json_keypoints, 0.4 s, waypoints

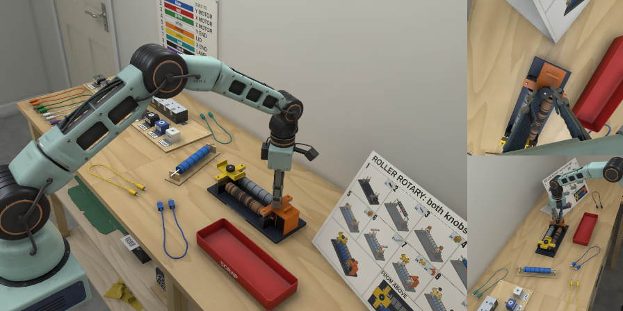R 653 -75 96, 0 -1 -100, -77 -64 0, 26. Base. Camera -72 -739 888, 54 63 -56, 77 -64 2
{"arm": {"points": [652.7, -74.3, 216.2, 670.6, -60.2, 96.1, 635.4, -89.8, 96.2]}, "base": [0.0, 0.0, 0.000]}

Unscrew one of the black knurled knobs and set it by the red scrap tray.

{"arm": {"points": [654.0, -75.9, 215.2, 653.5, -66.2, 95.2, 654.1, -86.1, 95.3]}, "base": [0.2, -0.2, 0.000]}
